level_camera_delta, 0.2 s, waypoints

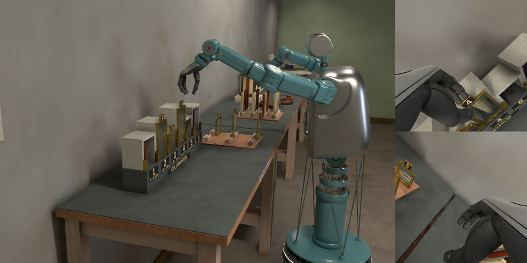R 412 348 2539, 0 100 0, -95 0 32, 56, tips 14 11 124, 21 82 126, 4 82 126. L -31 282 1840, 1 100 1, 94 -1 -35, 20, tips 15 -29 125, 21 -64 125, 4 -64 125. Base. Camera 612, 0 25 97, 100 -1 0

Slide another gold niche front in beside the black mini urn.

R499500499500500500501t500500500i500500500m500501500 L500501498500500500499t500500500i500500500m500501500 B497480500
